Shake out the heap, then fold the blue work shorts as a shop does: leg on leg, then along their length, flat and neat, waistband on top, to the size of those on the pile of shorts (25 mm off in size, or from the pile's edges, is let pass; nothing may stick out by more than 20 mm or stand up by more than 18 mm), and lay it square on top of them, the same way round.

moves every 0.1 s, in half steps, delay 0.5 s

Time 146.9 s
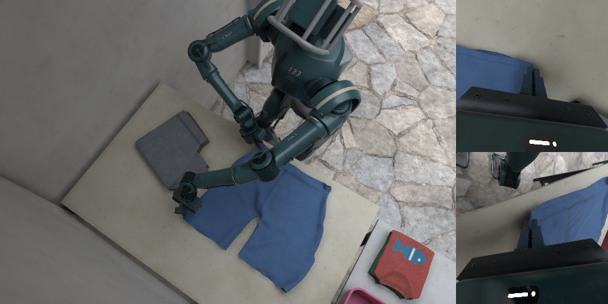C568 R522869404538588470573452451003e460794477 L441867331480592466417502555003e520784352

hold
L500500500
hold
L500500500500502500504
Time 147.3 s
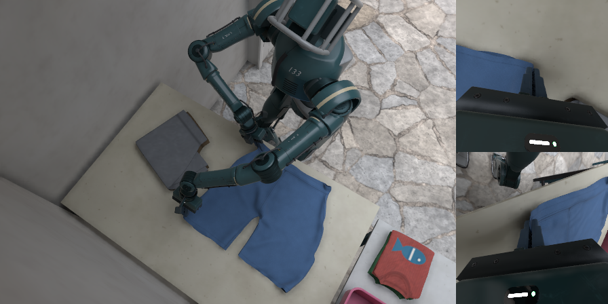C568 R522869404538588470573452451003e460794477 L442864331480592466417502555003e521781350

L500500502502506500500
L500500502502512498509
L500498502500520496500
L500498504500526494508
L500498506502530494500
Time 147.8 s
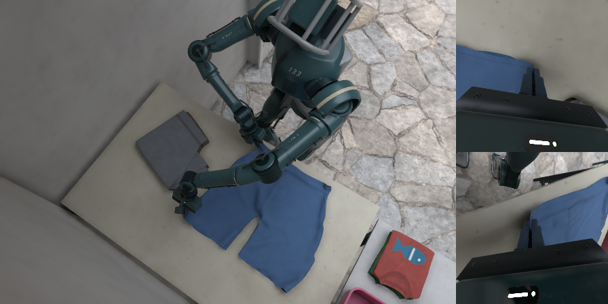C568 R522869404538588470573452451003e460794477 L442863331480592467417502556004e521781350

L500500506502530494509
L500500506502528494500
L500500504500528494509
L502500504500530494500
